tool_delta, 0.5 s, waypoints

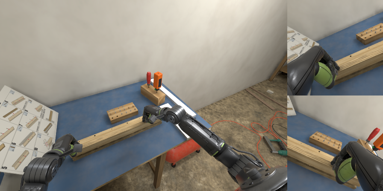R 3 566 487, -38 92 7, -45 -25 86, 0, tips 21 44 80, 18 47 124, 6 43 75, -10 40 66, -23 39 60. L -295 565 332, 18 92 35, 45 24 -86, 0, tips 21 -44 80, 18 -45 123, 6 -44 75, -10 -40 66, -22 -38 59. Base. Camera 1448, 0 63 78, 100 0 0

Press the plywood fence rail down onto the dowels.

R495493518501499500500t500500500i500501500m500500500r500500500l500500500 L493506518500500500500t500499500i500498500m500501500r500500500l501500501 B500500500
